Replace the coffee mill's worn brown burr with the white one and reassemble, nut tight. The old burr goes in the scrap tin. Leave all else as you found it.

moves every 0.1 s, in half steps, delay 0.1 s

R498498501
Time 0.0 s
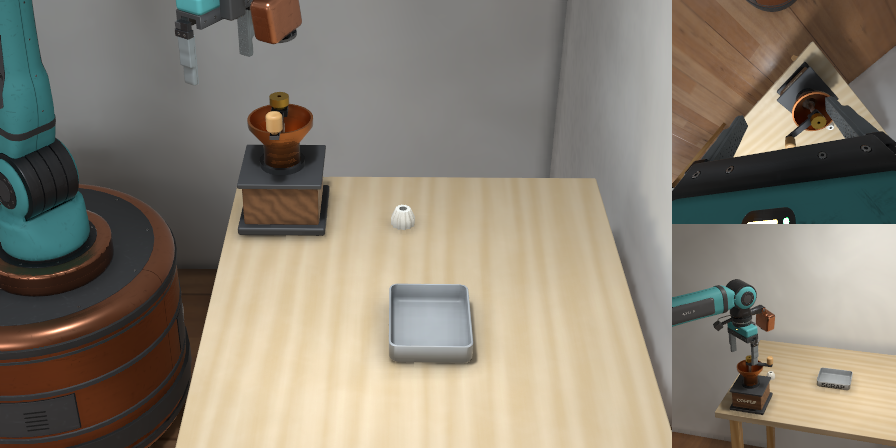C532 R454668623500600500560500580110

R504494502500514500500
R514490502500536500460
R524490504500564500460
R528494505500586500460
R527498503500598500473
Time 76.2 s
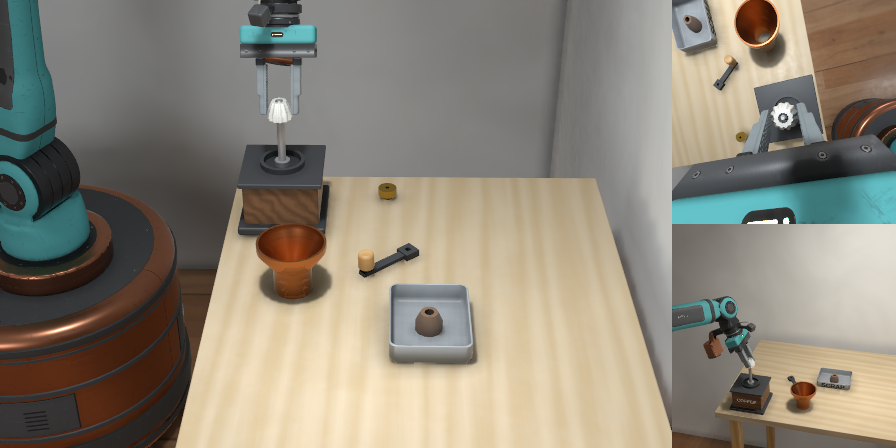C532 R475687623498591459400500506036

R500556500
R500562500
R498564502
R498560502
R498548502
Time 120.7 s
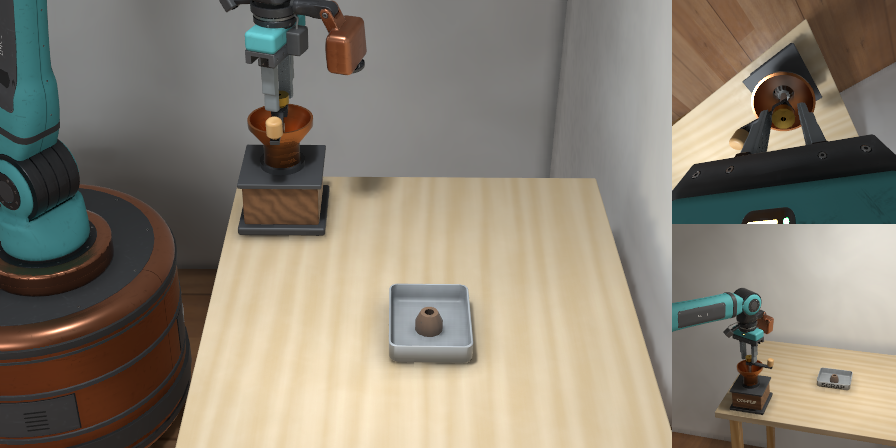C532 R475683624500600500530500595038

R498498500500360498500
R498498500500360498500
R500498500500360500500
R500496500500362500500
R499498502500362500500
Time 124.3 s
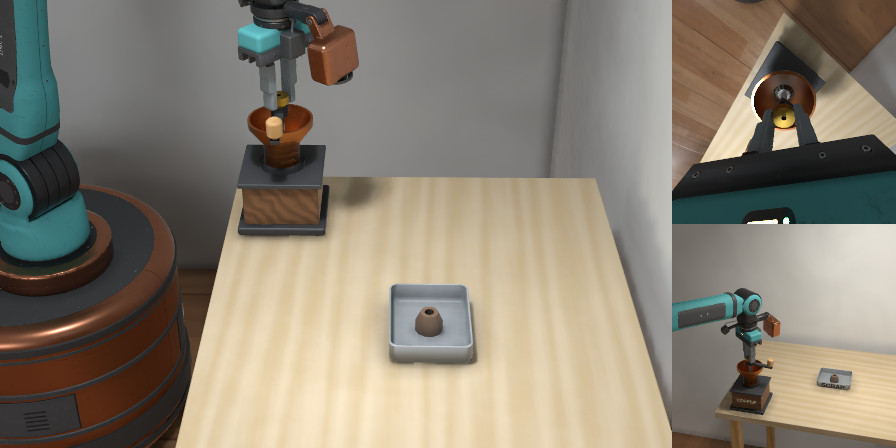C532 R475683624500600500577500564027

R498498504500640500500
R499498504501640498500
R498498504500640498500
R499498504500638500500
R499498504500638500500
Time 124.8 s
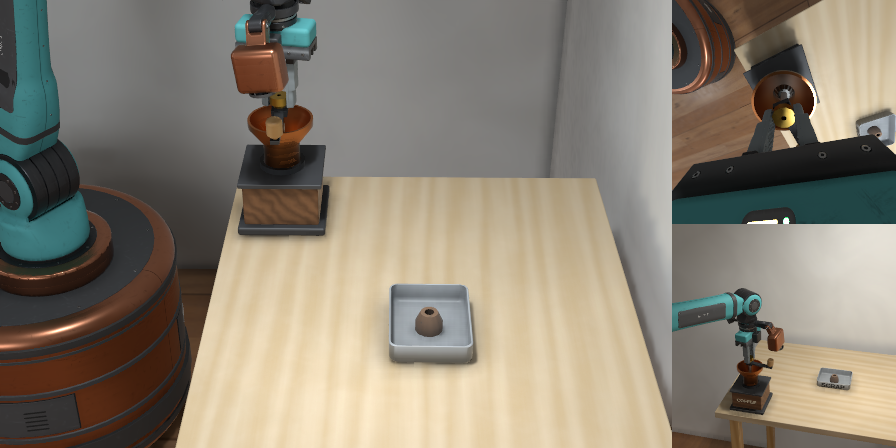C532 R475683624500600500594500466027

R499498503500640500500
R500498503500640500500
R501498503501636498500
R498498504501620498500
R500498502500596498500
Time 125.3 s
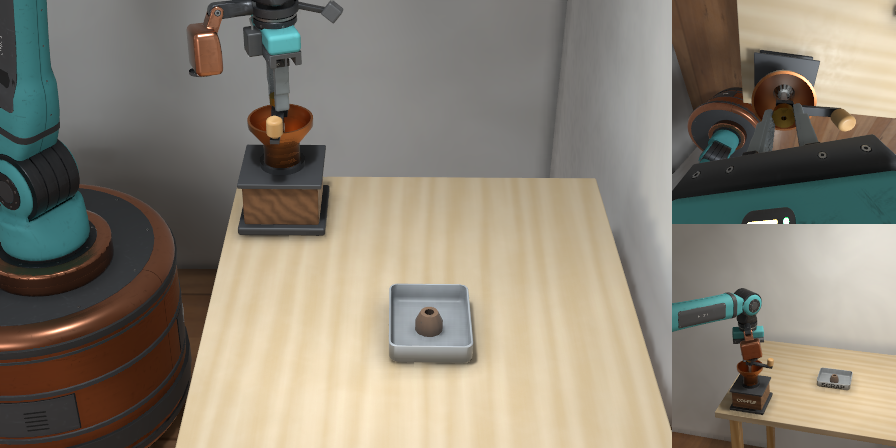C532 R475683624500600500519500402027

R500498502500558498500
hold
hold
hold
R500498502500500498511
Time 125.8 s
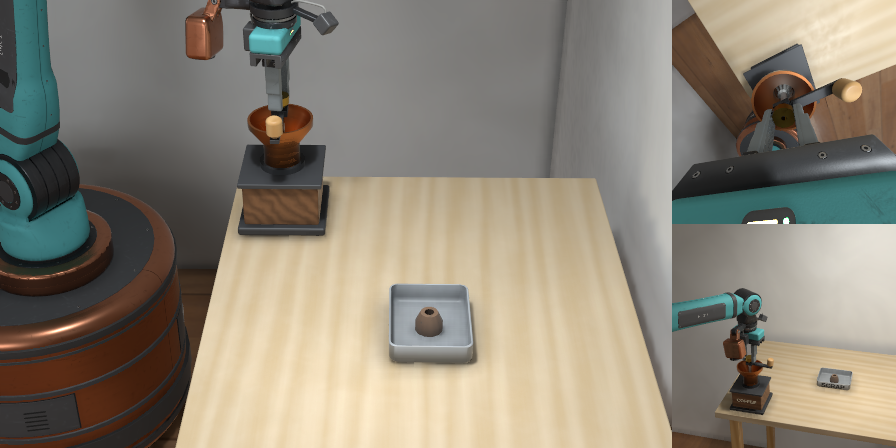C532 R475683624500600500475500403027

hold
hold
R499498502500482500500
R498498500500456500500
R498498500500420500500
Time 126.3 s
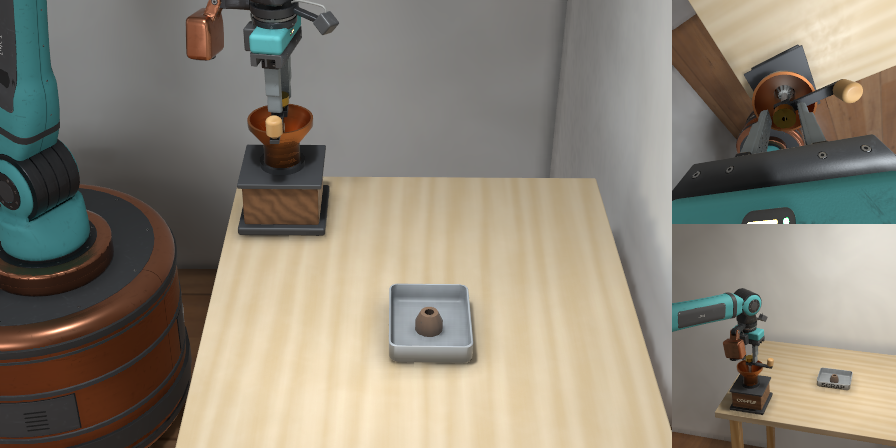C532 R475683624500600500477500403038

R498498500500390500500
R498498502500370500500
R498498502498362500500
R499498502498360499500
R499496502498360499500
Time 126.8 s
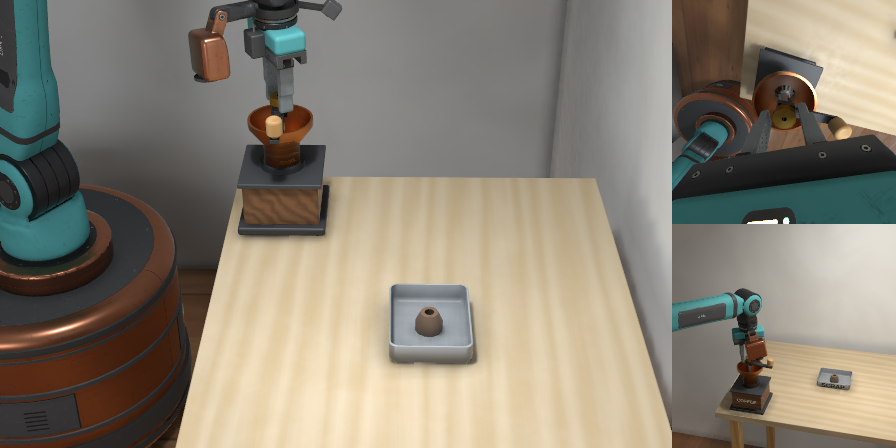C532 R475683624500600500552500414038

R499496501500360500500
R498498501500362500500
R496498502500362500500
R498498500500362500500
R498498502500360498500
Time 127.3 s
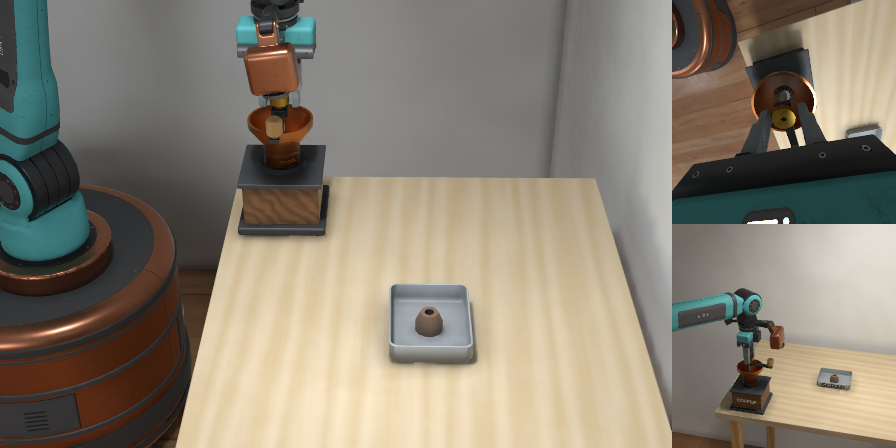C532 R475683624500600500600500501038

R498498502500360498500
R497498501501360498500
R497496500500360500500
R500496500500360500500
R498498501500360500500
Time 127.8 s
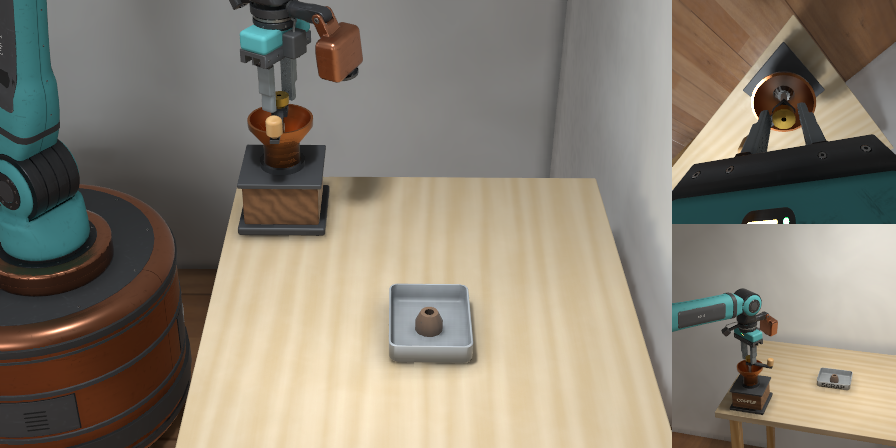C532 R475683624500600500549500587038

R499498503499362498500
R498498502500362500500
R498498502500362500500
R500498500500360500500
R498498499500360500500
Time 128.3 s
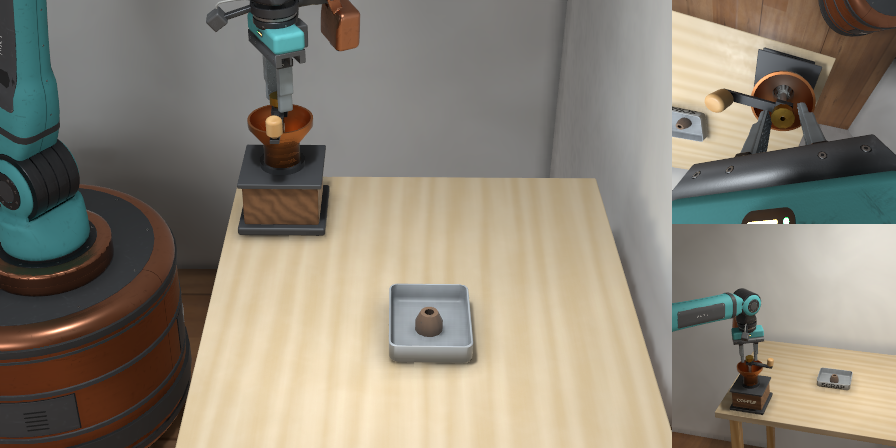C532 R475683624500600500450500587038

R499496501500360500500
R498496501500360500500
R499498503500360500500
R498498500500372500500
R498498502500390502500
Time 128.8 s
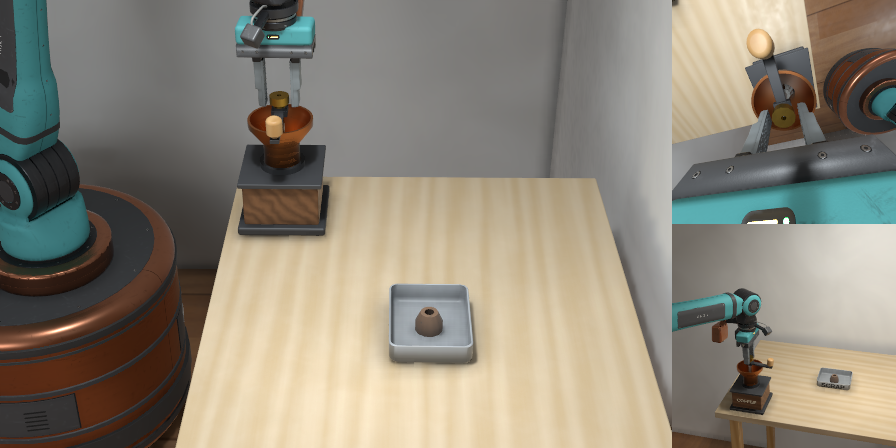C532 R475683624501600500400501500038

R498498502500424502500
R499498502
R500498500500486500500
R499496502500498500462
hold
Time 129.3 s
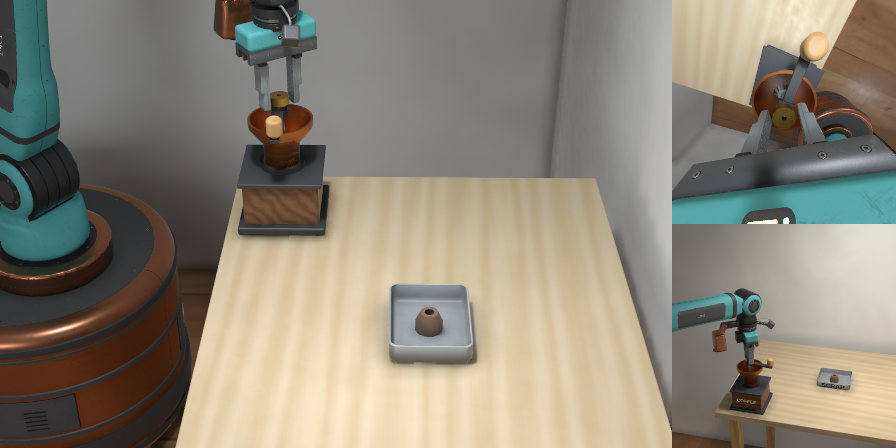C532 R475683624500600500414500449038

R497498501
hold
hold
R499498502500518500500
R499498502500544500500
R499498502500580500500
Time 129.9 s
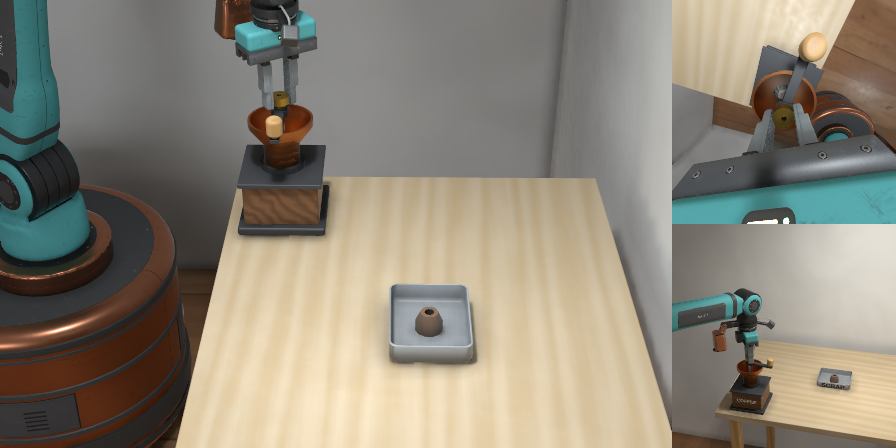C532 R475683624500600500412500453027

R499498502500610500500
R499498502500630500500
R498498502500638500500
R498498502500640500500
R499498502500640500500
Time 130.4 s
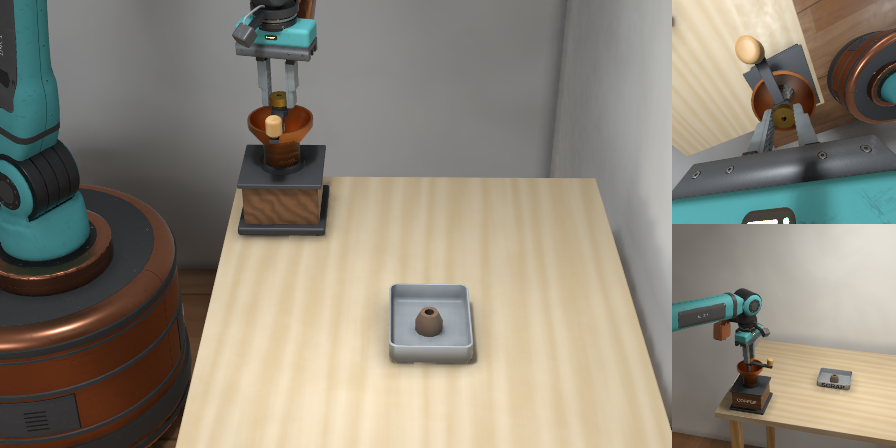C532 R475683624500600500407500536027

R498498501500640500500
R498498501500640500500
R499498502500638500500
R498498504500638500500
R498498501500640500500
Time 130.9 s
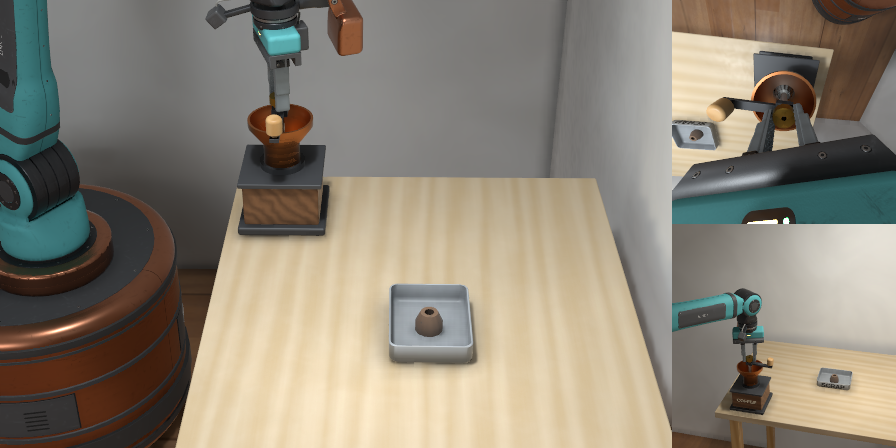C532 R475683624500600500483500599027

R498498502500640500500
R498498502500640500500
R497498503500640500500
R498498504500640500500
R497498503500640500500
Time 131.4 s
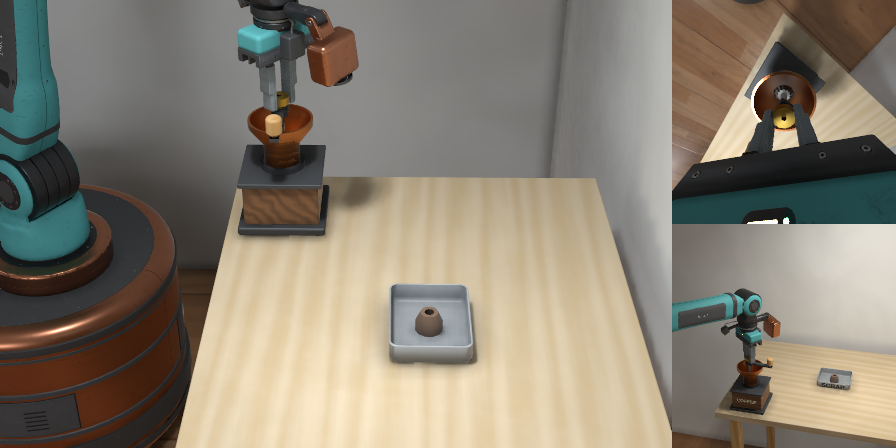C532 R475684624500600500577500564027

R498498503500638500500
R499498504500640500500
R497498504500640500500
R498498504500640500500
R499498502500640500500
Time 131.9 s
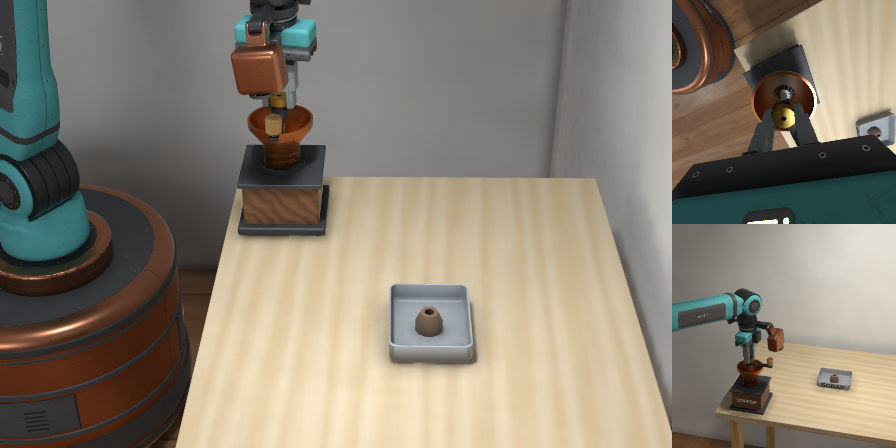C532 R475684624500600500594500466027

R499498503500640500500
R500498503500640500500
R500498503500638500500
R498498504500628500500
R499498502500610500500
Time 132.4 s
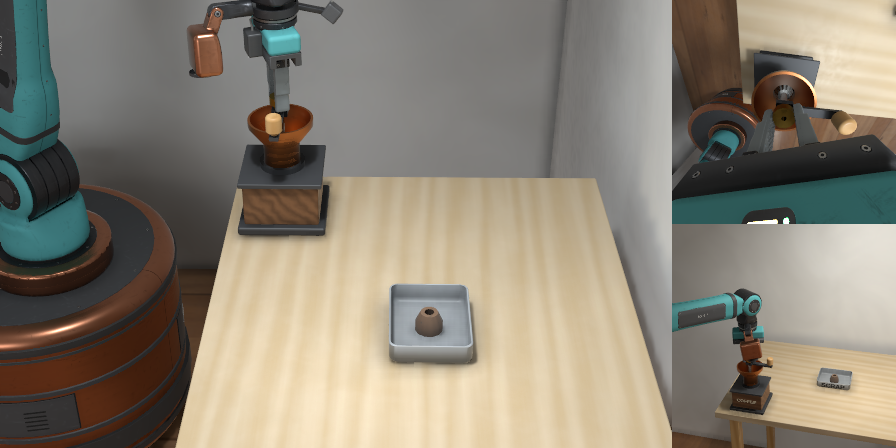C532 R475684624500600500518500402027

R500498502500576500500
R498498502500540500500
R498498502500514500500
hold
hold
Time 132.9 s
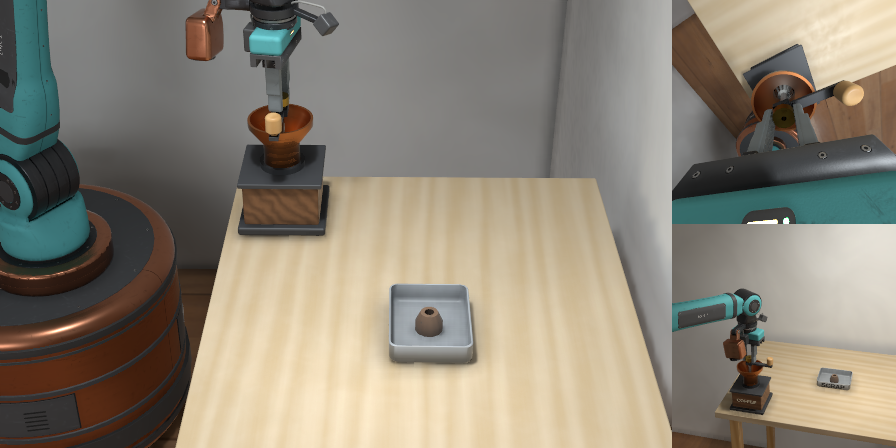C532 R475684624500600500475500403027

R499498502500500500511
hold
hold
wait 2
R498498500500484500500
R498498500500460500500
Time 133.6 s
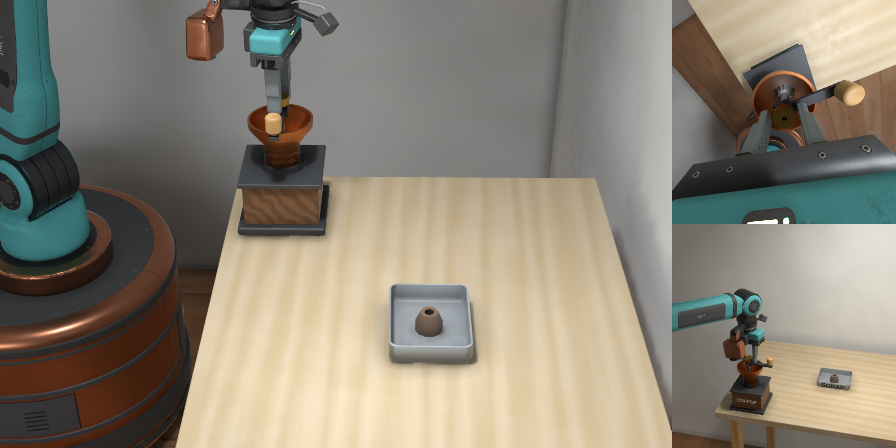C532 R475684624500600500475500403038

R499498502500426500500
R500498502500398500500
R500498502500380498500
R498498500500372498500
R498498501500372500500
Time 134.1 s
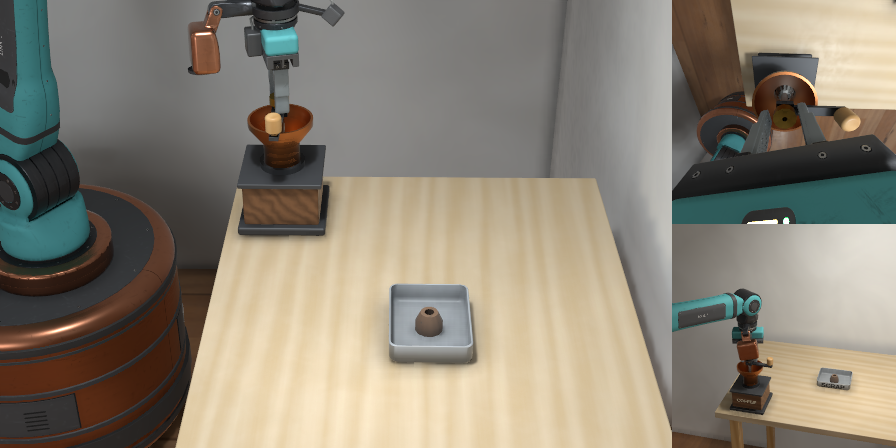C532 R475684624500600500529500404038

R497496501498372499500
R499496502498372499500
R498496501499370498500
R498498501500370500500
R499498503500370500500
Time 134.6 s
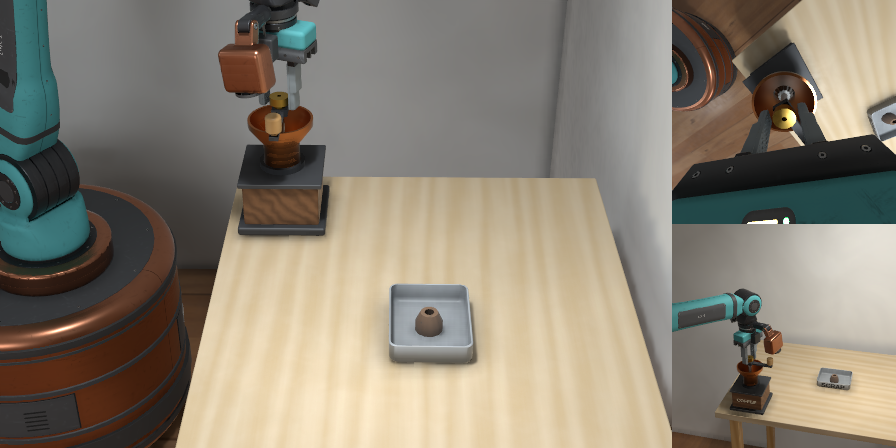C532 R475684624500600500595500469038

R498498502500372500500
R498498502500372500500
R498498501498372499500
R498498499498372499500
R499498502501370498500
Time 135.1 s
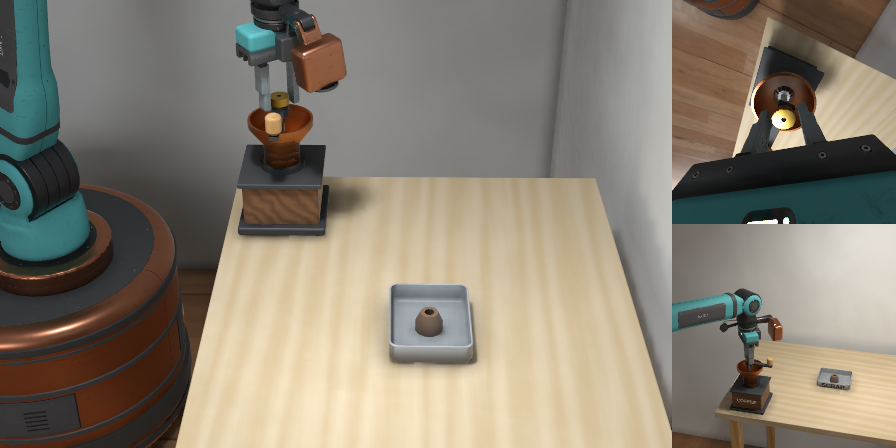C532 R475684624499600500580500560038

R499496501501370499500
R498498501500370500500
R498498501500372500500
R498498500500382500500
R498498500500400500500
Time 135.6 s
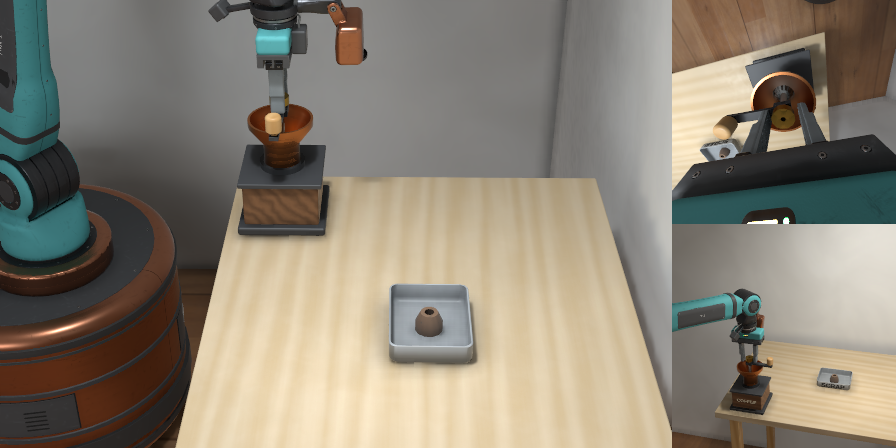C532 R475684624500600500496500600038

R498496500500430500500
R499496502500462500500
hold
R499498502500498500462
hold
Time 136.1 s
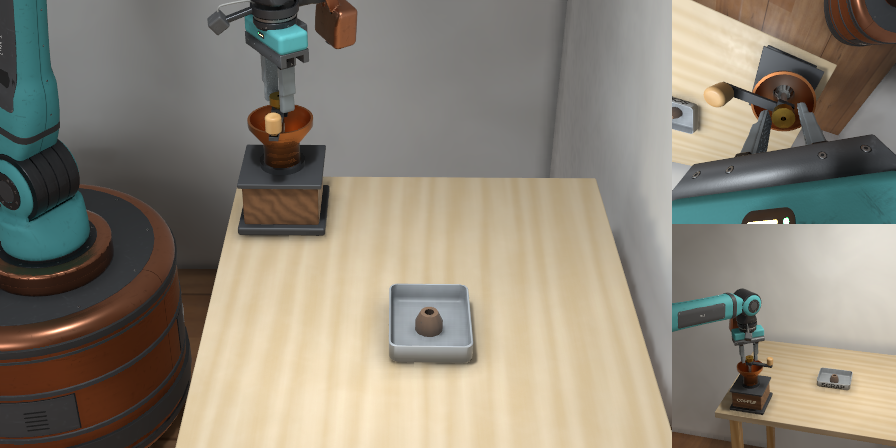C532 R475684624500600500449500586038

hold
hold
hold
R496498502500526500500
R496498502500566500500
R496498502500604500500
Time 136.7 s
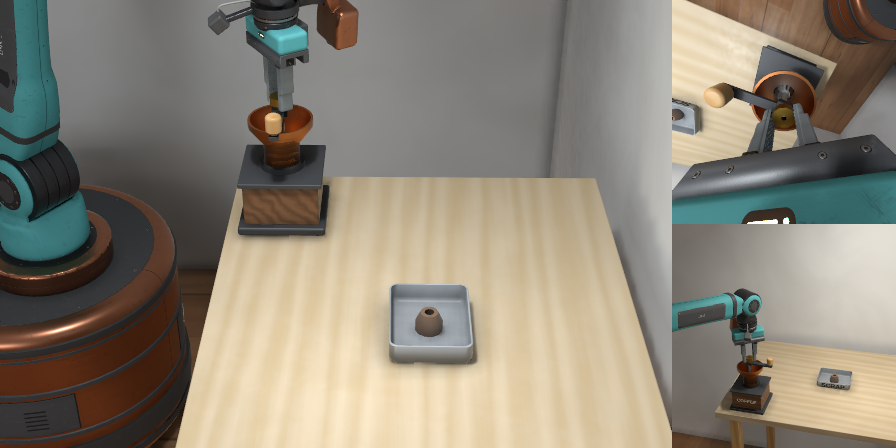C532 R475684624500600500455500589027

R497498501500622500500
R498498501500626500500
R498498502500626500500
R496498503500626500500
R497498503500626500500
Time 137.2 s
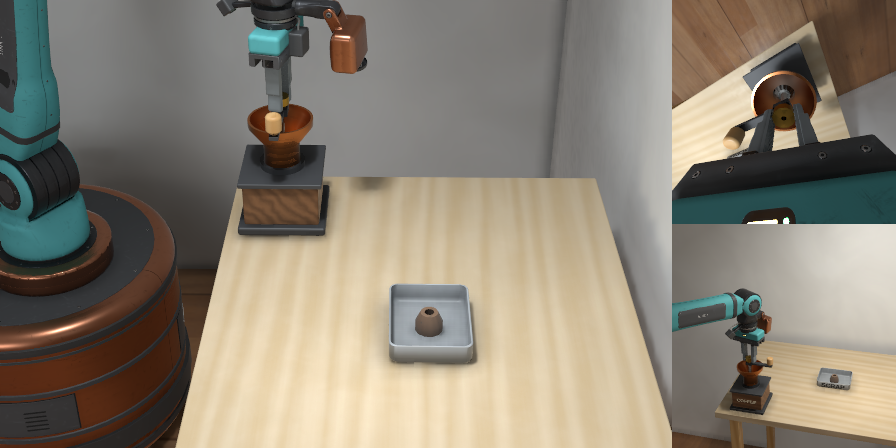C532 R475684624500600500540500592027

R497498504500626500500
R497498503500626500500
R497498503500626500500
R498498503501626498500
R499500504501626498500
